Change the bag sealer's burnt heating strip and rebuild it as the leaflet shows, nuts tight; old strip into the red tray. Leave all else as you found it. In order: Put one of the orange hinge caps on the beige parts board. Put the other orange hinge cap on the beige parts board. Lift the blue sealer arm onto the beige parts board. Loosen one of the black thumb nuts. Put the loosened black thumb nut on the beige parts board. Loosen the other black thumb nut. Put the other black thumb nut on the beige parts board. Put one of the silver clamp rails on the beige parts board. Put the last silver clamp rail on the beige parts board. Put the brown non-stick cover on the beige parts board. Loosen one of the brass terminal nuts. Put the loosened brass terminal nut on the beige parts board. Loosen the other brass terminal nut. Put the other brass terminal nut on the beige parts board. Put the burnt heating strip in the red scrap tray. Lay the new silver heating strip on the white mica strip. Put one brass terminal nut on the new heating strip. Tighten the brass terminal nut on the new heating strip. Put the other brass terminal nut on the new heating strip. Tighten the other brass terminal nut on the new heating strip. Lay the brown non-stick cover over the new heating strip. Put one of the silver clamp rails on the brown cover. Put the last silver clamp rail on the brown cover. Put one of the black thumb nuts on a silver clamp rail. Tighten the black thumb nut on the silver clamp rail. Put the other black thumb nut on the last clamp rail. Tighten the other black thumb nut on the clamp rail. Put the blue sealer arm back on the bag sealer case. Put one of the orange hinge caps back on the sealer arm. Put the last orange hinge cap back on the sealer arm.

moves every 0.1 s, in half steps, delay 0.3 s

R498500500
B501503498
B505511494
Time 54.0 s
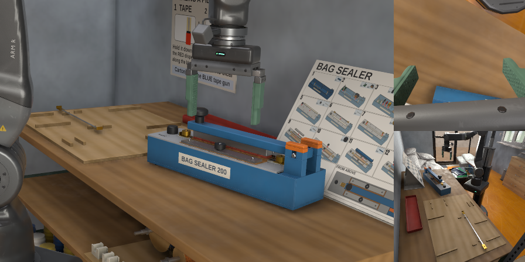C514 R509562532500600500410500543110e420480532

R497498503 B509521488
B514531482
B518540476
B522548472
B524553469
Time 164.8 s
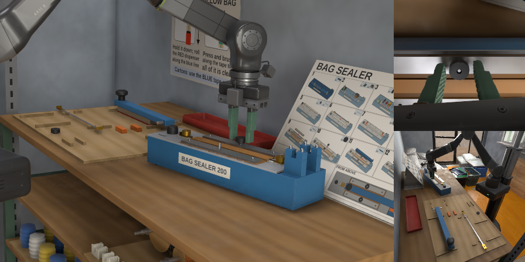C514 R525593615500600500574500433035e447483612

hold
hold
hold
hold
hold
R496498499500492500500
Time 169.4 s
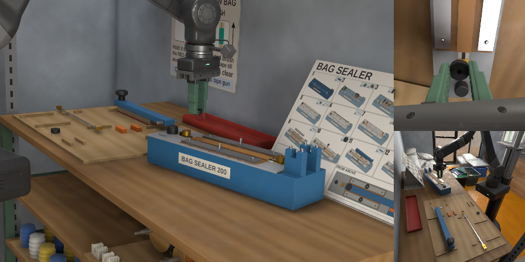C514 R496581632500600499441500419023e426466616

R409512549500498502500
R409514549
R410516551
R412516551
R411518549
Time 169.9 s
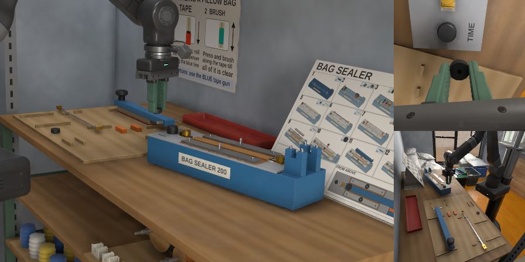C514 R474584645500600499441500419023e412460622

R411518549
R411520549
R414522550
R414524550
R413528548500498502500
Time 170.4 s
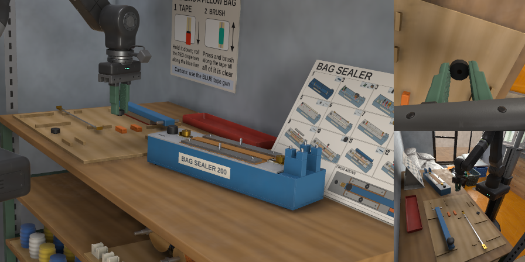C514 R447590660500600499441500419023e401458628

R415530548
R417534548
R419538545
R426542541
R446542530
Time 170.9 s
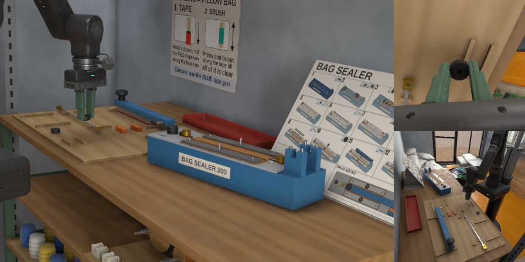C514 R423598674500600499442499418023e391460638

R467540518
R485532508
R496524501502498500500
R500512498
R500502498500500500510
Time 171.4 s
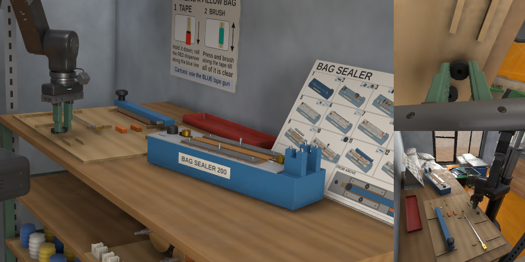C514 R408609683500600499442499418023e384466652

R501498498500500500509
hold
hold
hold
hold
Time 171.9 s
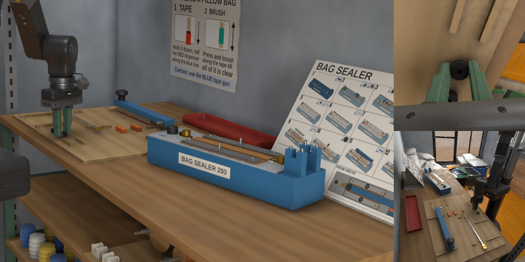C514 R408611683500600500443500418025e384468654

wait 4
R501500496
hold
hold
hold
R501478498
R507456494
R530446480500502500500
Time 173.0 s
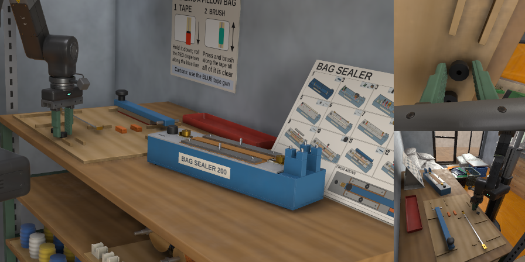C514 R409612683500600500443500418032e385468654

R555446466500504500497
R573452455
R581462451500502500500
R582468451500504498500
R584470450500504498500
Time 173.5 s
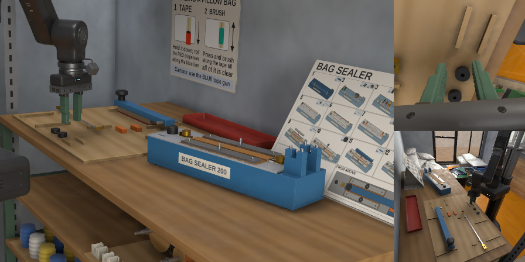C514 R417600678500600500442500419032e386462644

R586474450
R586476448498504499500
R586478448
R586480450500504498500
R586482450
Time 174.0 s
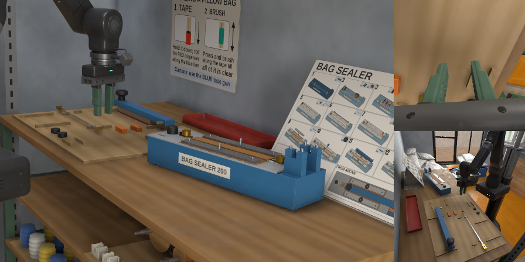C514 R441591664499600500439500421029e396458632

R586484448500504500500
R586484448
R586484450500504498500
R584486450
R586486448500504498500
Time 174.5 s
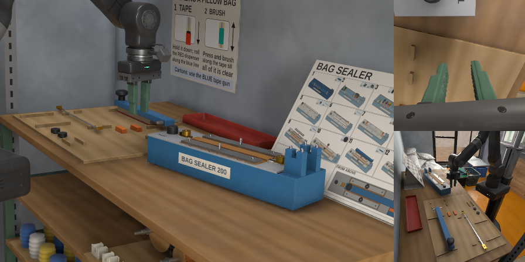C514 R465586650499600500436500423029e407459624

R586488448
R584488448498504499500
R584490448
R584490450500504500500
R586492448
